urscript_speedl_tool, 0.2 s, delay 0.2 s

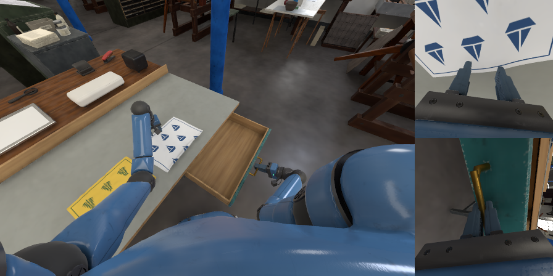R 314 822 350, -73 50 47, -41 -87 28, 11. L -306 652 502, -4 98 20, -86 7 -51, 46. Base. Head -11 55. Camera 1542, 0 82 57, 100 0 0

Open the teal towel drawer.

speedl(in_tool([0.000, -0.013, -0.022, 0.00, 0.00, 0.00]), a=5) # right
rq_move(255) # right
speedl(in_tool([0.000, 0.000, 0.000, 0.00, 0.00, 0.00]), a=5) # left
rq_move(130) # left
set_base([0.000, 0.000, 0.00])
set_head([0.00, 0.00])
